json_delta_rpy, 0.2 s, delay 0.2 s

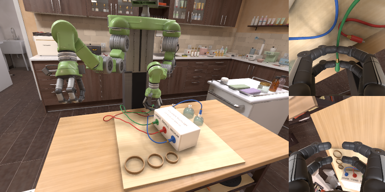R 634 -464 225, 40 2 -92, -89 24 -38, 21, tips 19 -18 130, 18 18 130, -18 18 131, -18 -18 131. L 418 -60 28, 0 0 -100, -61 -80 0, 0, tips 18 6 131, 18 -7 132, -18 -9 130, -18 12 129. Base. Camera 1151 -380 479, -86 31 -41, 32 95 5

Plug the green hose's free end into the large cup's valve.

{"right": {"grip": 0.17}, "left": {"position": {"x": 9.1, "y": -13.1, "z": 33.9}, "rotation": {"roll": -6.7, "pitch": -3.0, "yaw": -3.4}}}
